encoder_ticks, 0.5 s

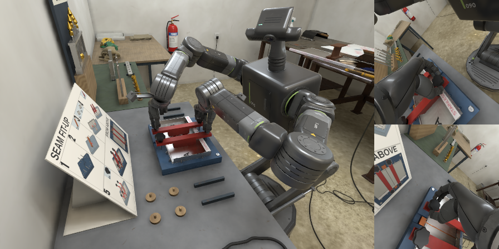R joints 126 -3 -113 63 101 -112 145, 566 -42 902, 0 0 -100, 2 -100 0, 31, tips 17 24 124, 24 70 125, 7 70 125, -10 43 56, -22 42 51. L joints 110 41 -83 116 121 -67 -34, 376 40 900, 0 0 -100, 32 95 0, 31, tips 15 -24 124, 24 -69 125, 6 -70 125, -11 -43 56, -22 -42 50. Torso joints 147. Base. Camera 677 658 1353, -28 -79 -55, -95 32 2
3484,2011,764,2766,3203,772,3703,31,17,24,124,24,70,125,7,70,125,-10,43,56,-22,42,51,3302,2509,1106,3370,3419,1288,1657,31,15,-24,124,24,-69,125,6,-70,125,-11,-43,56,-22,-42,50,147,0,0,2048

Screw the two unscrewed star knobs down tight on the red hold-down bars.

3488,2062,792,2885,3113,835,3589,40,17,18,124,24,74,126,6,75,125,-11,43,56,-22,42,51,3350,2547,1054,3442,3318,1381,1882,39,15,-20,124,24,-74,125,6,-75,125,-11,-43,56,-21,-41,51,150,0,0,2048
